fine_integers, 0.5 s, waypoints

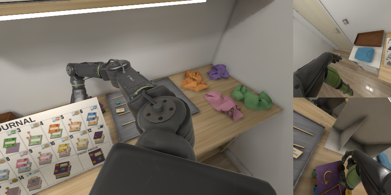R 475 -441 70, 2 -6 -100, -38 92 -7, 8, tips 11 31 108, 23 65 110, 6 45 69, -10 42 62, -22 40 56. L 498 221 524, 0 0 -100, -100 0 0, 96, tips 15 12 123, 21 -106 124, 4 -106 125, -13 -107 122, -28 -104 102. Base. Head -75 45. Camera 44 -80 623, 18 -69 -70, -97 -26 0
47497,-44054,6964,-6052,30727,-1055,849,1150,3145,10763,2262,6484,10963,629,4504,6945,-1011,4218,6154,-2167,4039,5594,49765,22135,52375,22211,-22195,-26,9600,1504,1200,12308,2109,-10565,12424,399,-10618,12530,-1254,-10691,12154,-2814,-10437,10222,0,0,0,-13092,7794

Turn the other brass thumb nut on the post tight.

47473,-44048,6808,-6050,30740,-1049,1439,1730,2638,10657,1751,6860,10849,630,4504,6866,-1017,4213,6117,-2114,4045,5550,49781,22123,52372,22208,-22193,-30,9600,1504,1200,12308,2109,-10564,12424,399,-10618,12530,-1254,-10691,12154,-2814,-10437,10222,4,1,2,-13090,7793
